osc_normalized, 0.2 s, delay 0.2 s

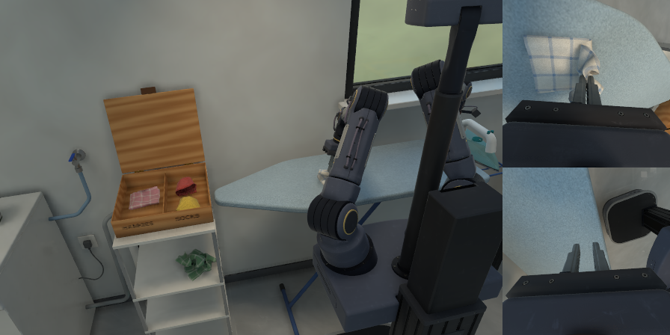R 392 -363 1040, 0 11 -99, -97 24 3, 22. L 482 26 954, -4 28 -96, -11 95 28, 2. Base. Camera -654 527 1745, 84 -13 -53, -20 -98 -7

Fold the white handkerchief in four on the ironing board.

[-0.004, -0.010, 0.000, -0.008, 0.006, 0.001, 0.60, 0.006, -0.070, -0.050, 0.102, 0.015, -0.001, 1.00, 0.000, 0.000, 0.000]
